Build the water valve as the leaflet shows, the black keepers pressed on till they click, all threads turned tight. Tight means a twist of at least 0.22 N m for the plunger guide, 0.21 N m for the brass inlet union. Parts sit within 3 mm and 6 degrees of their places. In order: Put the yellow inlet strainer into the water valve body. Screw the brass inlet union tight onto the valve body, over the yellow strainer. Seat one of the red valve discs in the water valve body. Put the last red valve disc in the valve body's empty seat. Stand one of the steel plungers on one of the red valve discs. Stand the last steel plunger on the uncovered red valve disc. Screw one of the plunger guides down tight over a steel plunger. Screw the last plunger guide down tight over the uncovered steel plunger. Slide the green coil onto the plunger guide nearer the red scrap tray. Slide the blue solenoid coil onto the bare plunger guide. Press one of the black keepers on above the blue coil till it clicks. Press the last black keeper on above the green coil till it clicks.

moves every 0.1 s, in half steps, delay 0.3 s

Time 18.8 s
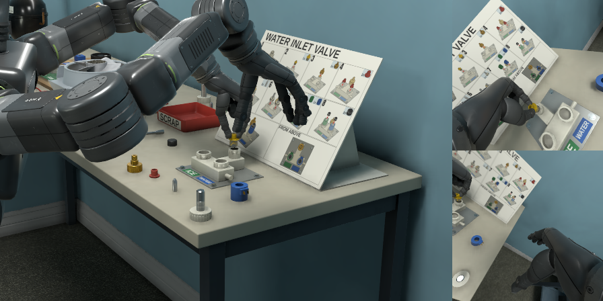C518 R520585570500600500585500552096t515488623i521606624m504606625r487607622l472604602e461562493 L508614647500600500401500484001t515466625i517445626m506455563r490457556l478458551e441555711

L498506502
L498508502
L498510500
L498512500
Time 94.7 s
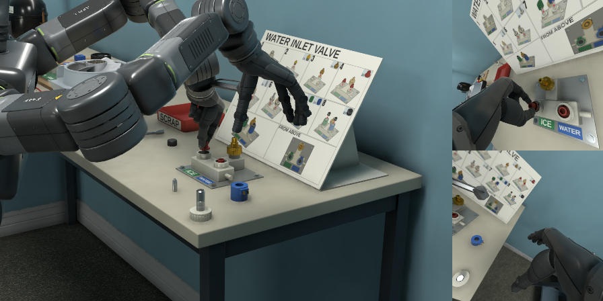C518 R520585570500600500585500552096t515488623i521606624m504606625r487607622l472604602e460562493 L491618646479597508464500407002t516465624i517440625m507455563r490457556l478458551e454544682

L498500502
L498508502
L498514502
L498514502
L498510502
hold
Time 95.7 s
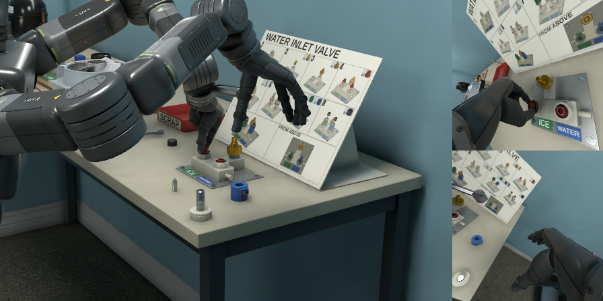C518 R520585570500600500585500552096t515488623i521606624m504606625r487607622l472604602e460562493 L491621647479597508464500407002t515466624i517441625m507455563r490457556l478458551e454545682

Lt500499500i500501500
Lt500501500i500499500
Lt500501500i500498500
Lt501502500i500497500
Lt501502500i500497500
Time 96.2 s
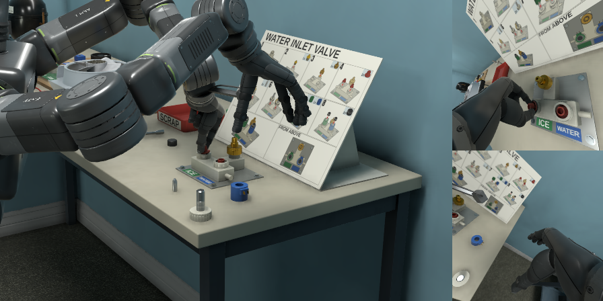C518 R520585570500600500585500552096t515488623i521606624m504606625r487607622l472604602e461562493 L491621647479597508464500407003t515466624i516441625m507455563r490457556l478458551e454546682

Lt501504500i500494501
Lt500503500
Li500493501
hold
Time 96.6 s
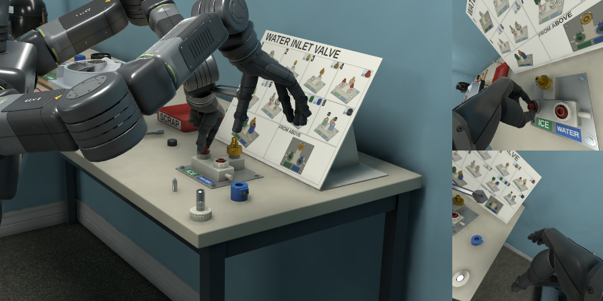C518 R520585570500600500585500552096t515488623i521606624m504606625r487607622l472604602e461562493 L491621647479597508464500407006t515469624i516440625m507455563r490457556l478458551e455546682

Lm500500502r500501501l500501501
Li499500500m500501506r500500503l501502503
Lt500501500i499501500r500502506l500502505
Lm499500506r500501503l500501503
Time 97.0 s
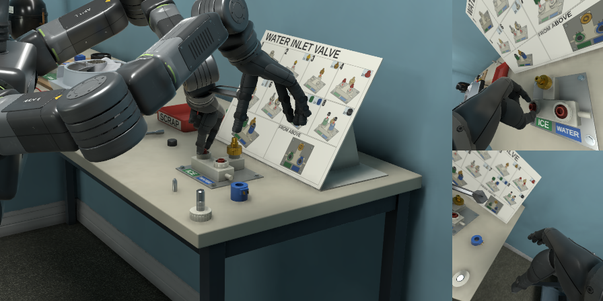C518 R520585570500600500585500552096t515488623i521606624m504606625r487607622l472604602e461562493 L491622647479597508464500407012t515471624i516434625m507455563r490457556l478458551e455546682

L498492502m500500502r500503504l500500502
L498480504m500500502r500502504l500500502
L492472522m500500502
L481472554500496500500
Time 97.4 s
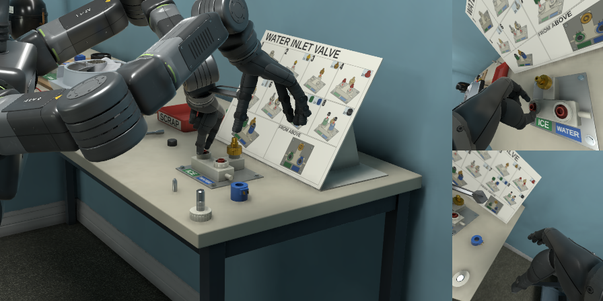C518 R520585570500600500585500552096t515488623i521606624m504606625r487607622l472604602e460562493 L491622647479597508464500407012t515472624i515433626m507456569r490459561l478461555e455546682

L472476589500494500500m500500502r500499501l501500502e456482571
L468480613500492500500m500500502r500499501e444486585
L469486623500492500500m500500502e436496591
L473492629500492500500l500500501e432506592
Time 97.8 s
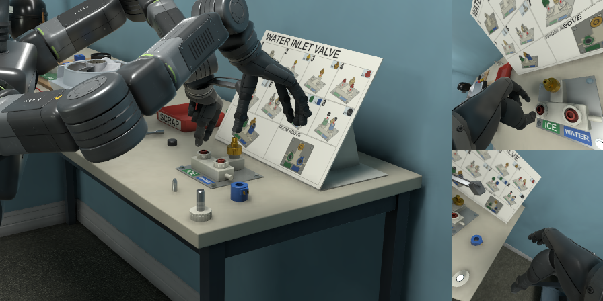C518 R520585570500600500585500552096t515488623i521606624m504606625r487607622l472604602e460562493 L490617652479597508465500406012t515472624i515433626m506456571r490461565l478461557e451543687

L477494629500494500500e428512586
L483494626500494498500e426516578
L485498628500494496500e428524570
L491498630500492494500e427528564
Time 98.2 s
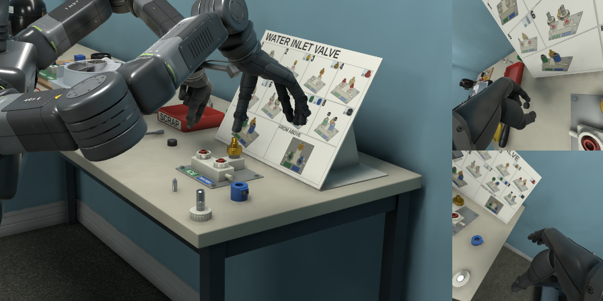C518 R520585570500600500585500552096t515488623i521606624m504606625r487607622l472604602e460562493 L484614677479597506471500404012t515472624i515433626m507457573r490460566l479461559e438542706

L495498628500492494500e433530553
L501498628500494492500e437542549
L505500626500494490500e445550543
L511502628500492488500e455556537
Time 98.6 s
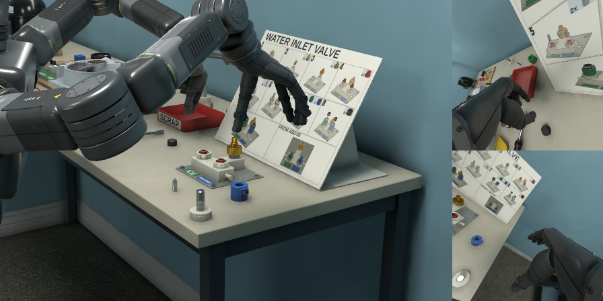C518 R520585570500600500585500552096t515488623i521606624m504606625r487607622l472604602e460562493 L481614700480598504474499403012t515472624i515433626m507456574r490460566l479461559e422547722

L515502628500492488500e469548527
L521502626500494488500e480542518
L525504621500494488500e490536512
L529508619500492488500e506526504
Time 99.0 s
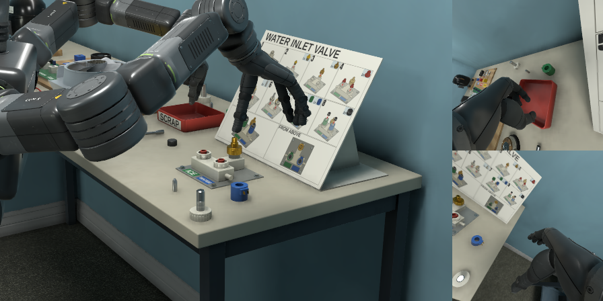C518 R520585570500600500585500552096t515488623i521606624m504606625r487607622l472604602e461562493 L483615731487599502480499402012t515472624i515433626m507456574r490460566l479461559e410557731

L528510607500494488500e516510498
L524512583502494490500
L519510556502496492500
L515512530502498494500
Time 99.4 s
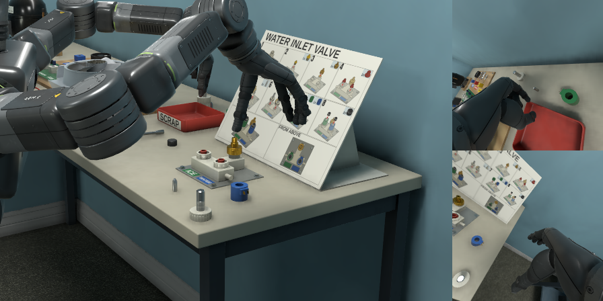C518 R520585570500600500585500552096t515488623i521606624m504606625r487607622l472604602e460562493 L488616757494600500485499401012t515472624i515433626m507456574r490460566l479461559e408564734

L508510514502498496500
hold
L500498498
hold
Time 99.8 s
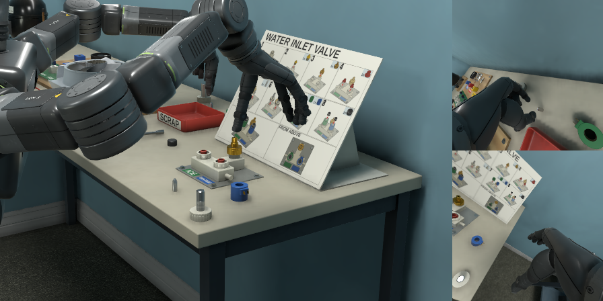C518 R520585570500600500585500552096t515488623i521606624m504606625r487607622l472604602e460562493 L492620772499600500488499401012t515472624i515433626m507456574r490460566l479461559e411566733

hold
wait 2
L500496494
L500496492
hold
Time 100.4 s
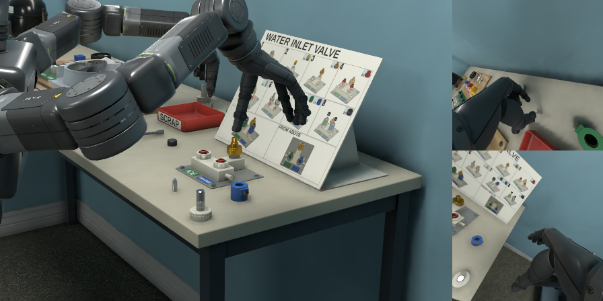C518 R520585570500600500585500552096t515488623i521606624m504606625r487607622l472604602e460562493 L493620772500600500489500401012t515472624i515433626m507456574r490460566l479461559e412566733

hold
L498498498
L498506496498500500500
L496518494
L496530494
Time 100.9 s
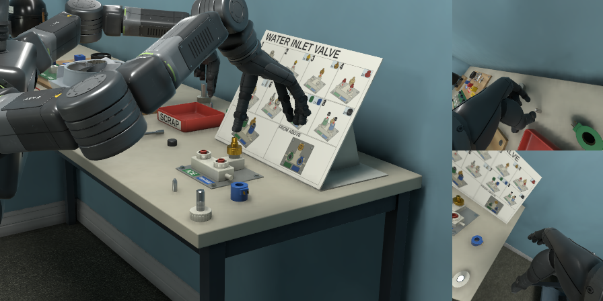C518 R520585570500600500585500552096t515488623i521606624m504606625r487607622l472604602e460562493 L493620771500600500489500401012t515472624i515433626m507456574r490460566l479461559e412566733

L498534496
L498528498
L498518498
L498508498
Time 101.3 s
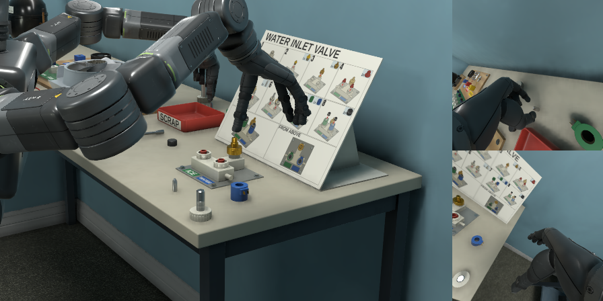C518 R520585570500600500585500552096t515488623i521606624m504606625r487607622l472604602e460562493 L493624771500600499489499401012t515472624i515433626m507456574r490460566l479461559e412567734

hold
hold
hold
hold
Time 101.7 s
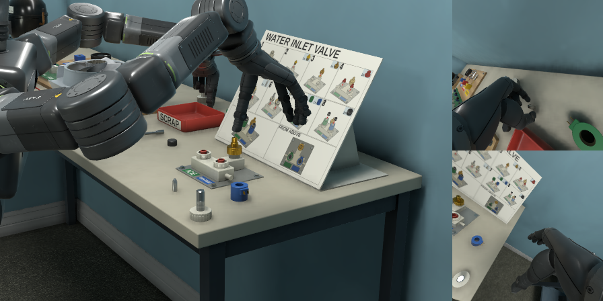C518 R520585570500600500585500552096t515488623i521606624m504606625r487607622l472604602e460562493 L493629771500600499489499401012t515472624i515433626m507456574r490460566l479461559e412569734

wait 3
Lt500496500i500505500
hold
Li500505500
Lt500497500i501506500
Lt500497500i501506500
Lt500497500i501506500
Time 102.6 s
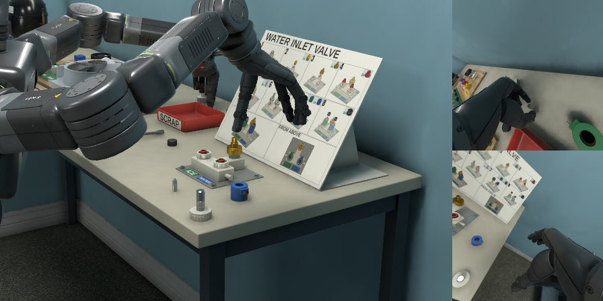C518 R520585570500600500585500552096t515488623i521606624m504606625r487607622l472604602e460562493 L493630771500600499489499401008t515470624i515437626m507456574r490460566l479461559e412569734

Lt500497500i500506500
Lt500496500
Lt500497499i500505498
L498496498t501492497i502509496m500500498r500500498l500500498
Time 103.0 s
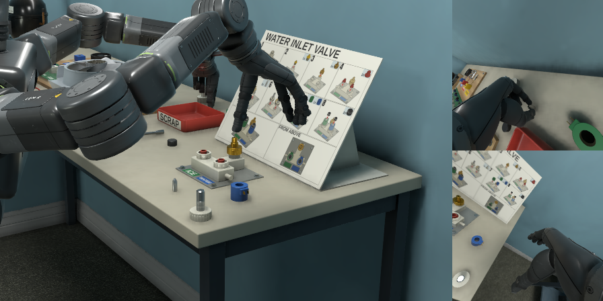C518 R520585570500600500585500552096t515488623i521606624m504606625r487607622l472604602e460562493 L493630771500600499489499401002t515467624i516442626m506456574r490460566l479461559e412569734

Lt501487495i502514494m500500497r500500497
Lt501486495m500500497l501500497
L500490498t501486496i502514495m500500497r500500497
L500478498m500500497r500500497l501499498
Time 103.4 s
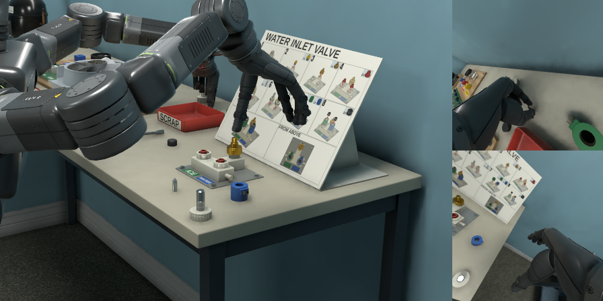C518 R520585570500600500585500552096t515488623i521606624m504606625r487607622l472604602e460562493 L493629771500600499489499401000t515466624i516445626m506456573r490460565l479461559e412569734

L498456486500502498500m500500497l500499498
L497434468500506500500m500500497r500500497l500500498e488476498
L497422442500508500500m500500497l500500498e486468498
L498424414500512500500m500500497r499499497l500499498
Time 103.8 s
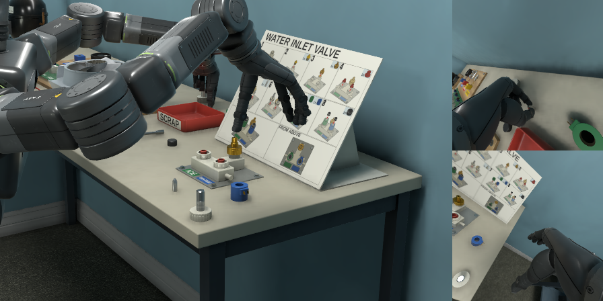C518 R520585570500600500585500552096t515488623i521606624m504606625r487607622l472604602e460562493 L493629771500600499489499401000t515465624i516445626m506456570r491460562l479461556e412569734

L498436394500512500500
L497448382500512500500m500500497l500499498
L499456376500514500500e510472490
L499464374500514502500m500499498r500499499
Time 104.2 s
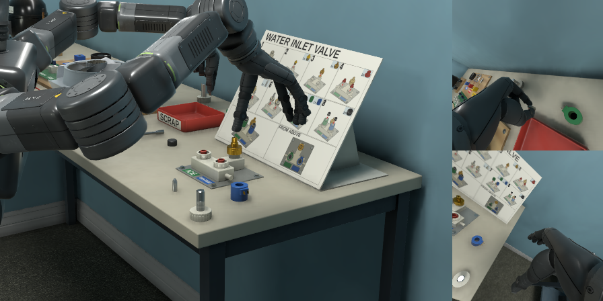C518 R520585570500600500585500552096t515488623i521606624m504606625r487607622l472604602e460562493 L493614760500600499483499401000t515465624i516445626m507456566r490460559l479460553e408563734

L497470372500514502500
L499476370498514500500
L499480372498514500500r500499499e537470475
L497484372498514502500e545464467
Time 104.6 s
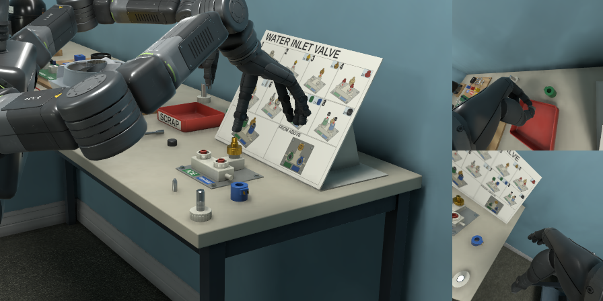C518 R520585570500600500585500552096t515488623i521606624m504606625r487607622l472604602e460562493 L493605738501600500475500403000t515465624i516446626m507456563r490459557l478459552e409558732

L497486372500514502500e549464463
L499488370500514500500e555470459
L499494372498514500500e557470453
L497500374498514500500
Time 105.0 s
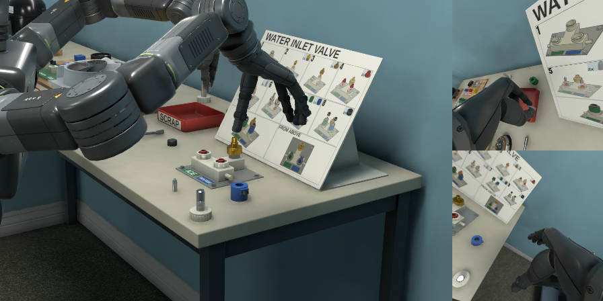C518 R520585570500600500585500552096t515488623i521606624m504606625r487607622l472604602e461562493 L492600708500600500464500407000t515465624i516446626m507455563r490458556l478459551e416552727

L497506374498514500500
L497514372500514500500
L497526380500514500500e564486429
L498542388498514500500e560494429
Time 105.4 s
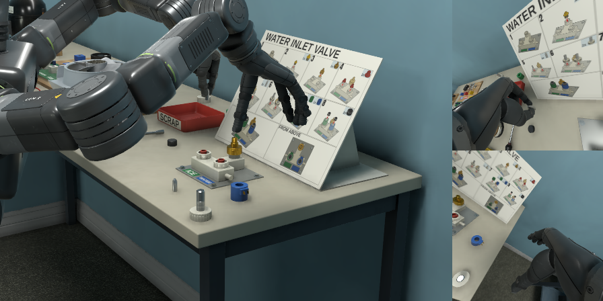C518 R520585570500600500585500552096t515488623i521606624m504606625r487607622l472604602e460562493 L492599681500600500455501411000t515465624i516446626m507455563r490458556l478459551e428546717

L498552410498512500500
L499554442498510500500
L497546472
L498534490500504500500
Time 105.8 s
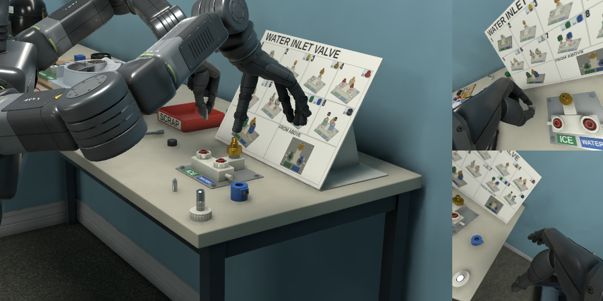C518 R520585570500600500585500552096t515488623i521606624m504606625r487607622l472604602e460562493 L492605655500600501446501416000t515465624i516446626m507455563r490458556l478459551e442543702

L498520498
hold
L496500502
hold
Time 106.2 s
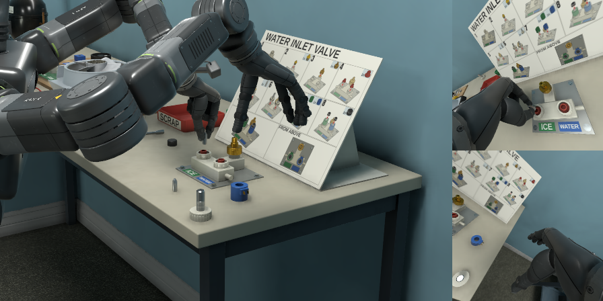C518 R520585570500600500585500552096t515488623i521606624m504606625r487607622l472604602e460562493 L492615647500600501442500419000t515465624i516446626m507455563r490458556l478459551e448547696

L498498502
hold
hold
L498498504
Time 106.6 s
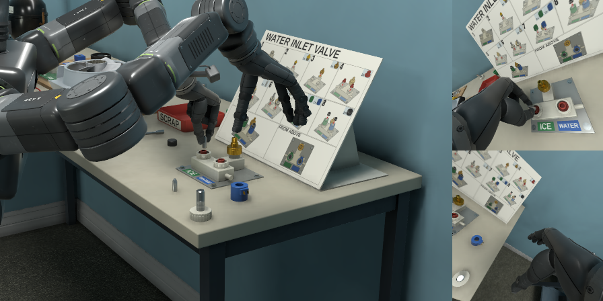C518 R520585570500600500585500552096t515488623i521606624m504606625r487607622l472604602e460562493 L492616647500600501441501419000t515465624i516446626m507455563r490458556l478459551e449548696

hold
L498500504
hold
hold
L494500500502500496500t503487495l500499500
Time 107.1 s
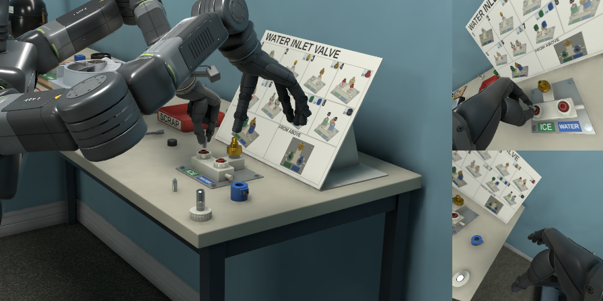C518 R520585570500600500585500552096t515488623i521606624m504606625r487607622l472604602e460562493 L492616647500600501441501419000t515465624i516446626m507455563r490458556l478459551e449548697

L492502500506500494500
L494502500
L496504502
L498506502
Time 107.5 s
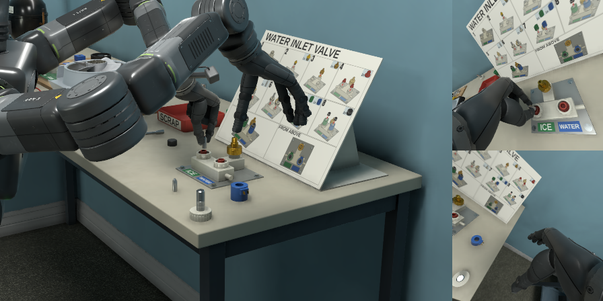C518 R520585570500600500585500552096t515488623i521606624m504606625r487607622l472604602e460562493 L491617647502600502441502419000t515465624i516445626m507455563r490458556l478458551e449548697

L498508502
hold
hold
hold
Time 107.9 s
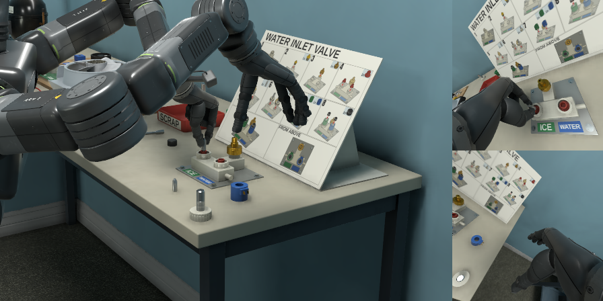C518 R520585570500600500585500552096t515488623i521606624m504606625r487607622l472604602e460562493 L491618647503600503441504419000t516465624i516445626m507455563r490457556l478458551e449548696

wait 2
L498508500
L498516500
L498512502
L498504502
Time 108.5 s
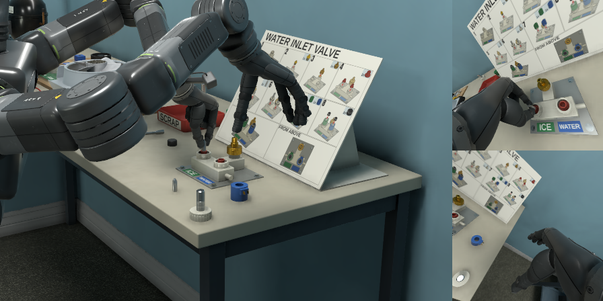C518 R520585570500600500585500552096t515488623i521606624m504606625r487607622l472604602e460562493 L491619647503600503441504419000t516465624i516445626m507455563r490457556l478458551e450549696

hold
Lt501487496r500499500
Lt501490497i502511496
Lt500497499i500504499r500500499
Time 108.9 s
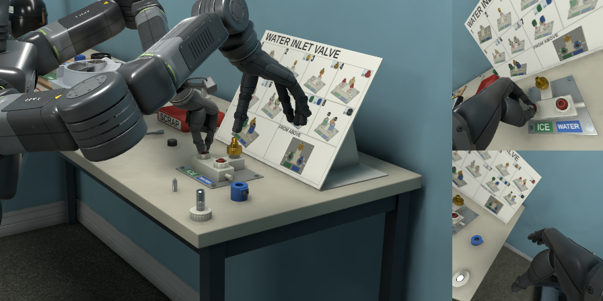C518 R520585570500600500585500552096t515488623i521606624m504606625r487607622l472604602e460562493 L491621647503600503441504419000t516465623i516446626m507455563r490457556l478458551e450550696

L498498502t500501500i500499500r500501500
Lt500501500i500499500
Lt501502500i500498500
Lt501502500i500498500
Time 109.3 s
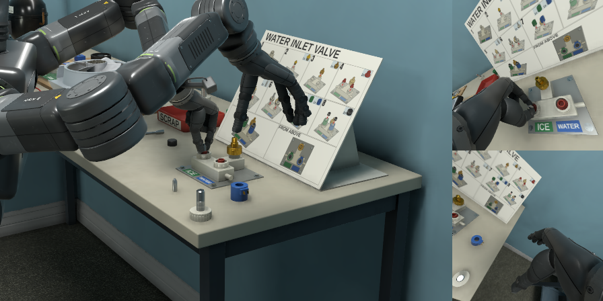C518 R520585570500600500585500552096t515488623i521606624m504606625r487607622l472604602e460562493 L491621647503600503441504419001t515465624i516445626m507455563r490457556l478458551e450550696

Lt500506500i499493499m500500502r500500501l500501501
Lt500508500i499490499r500501502l500500503
Lt499505501m500501507r500502506l500501504
Lt499501500m500501504r500501504l501502506
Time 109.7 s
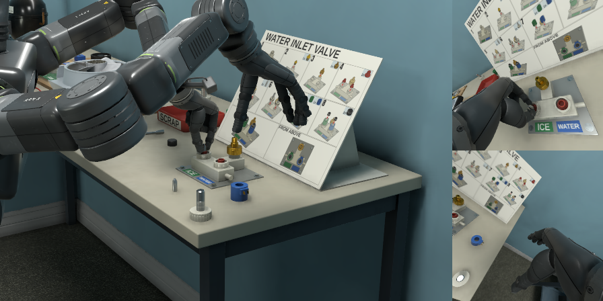C518 R520585570500600500585500552096t515488623i521606624m504606625r487607622l472604602e460562493 L491621647503600503441504419004t516468624i516443626m507455563r490458556l478458551e450550696

Lm500501507r500501503l501502503
Lt500499500m500500505r500500502l500501502
L498496500i500501500m499500505r500500502l500500502
L498486500r500500502
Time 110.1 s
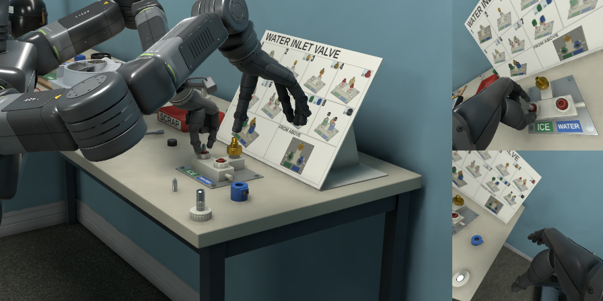C518 R520585570500600500585500552096t515488623i521606624m504606625r487607622l472604602e460562493 L491621647503600503441504419014t515474624i515433625m507456568r490459561l478460556e450550696

L496474498r500500502
L490458482m500500501r500500502e494472488
L481450460498500502500r500500502l501501501
L468466427e509456438
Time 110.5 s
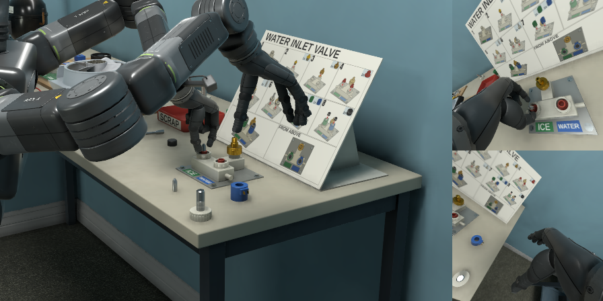C518 R520585570500600500585500552096t515488623i521606624m504606625r487607622l472604602e460562493 L491620647503600503441504419013t515473624i515433625m506457573r490460563l478460559e450550696

L458488403498500502500e518458408
L454506393
L456516401498500500500
L462524421496502502500
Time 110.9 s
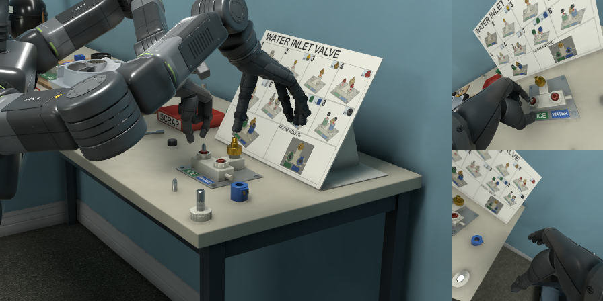C518 R520585570500600500585500552096t515488623i521606624m504606625r487607622l472604602e460562493 L486612636502600502441503419013t515473624i515434625m506457574r490460566l479461560e450543689

L475526449
L485524472496500502500
L492520488
hold
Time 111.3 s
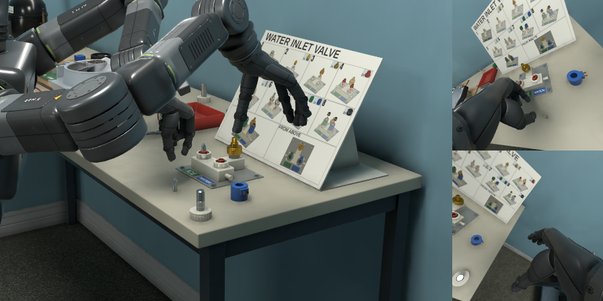C518 R520586570500600500585500552096t515488623i521606624m504606625r487607622l472604602e460562493 L478616616501600501441501419013t515473624i515434625m506457574r490460566l479461560e455541670

L498502500
L498498502
hold
hold
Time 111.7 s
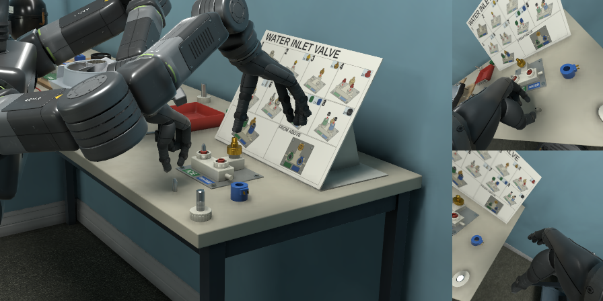C518 R520585570500600500585500552096t515488623i521606624m504606625r487607622l472604602e461562493 L477620614500600500441500419013t515473624i515434625m506457574r490460566l479461560e457544666

hold
L498510502
L498522504
L498532504
L498536502
L498532500e508514490
L496522502
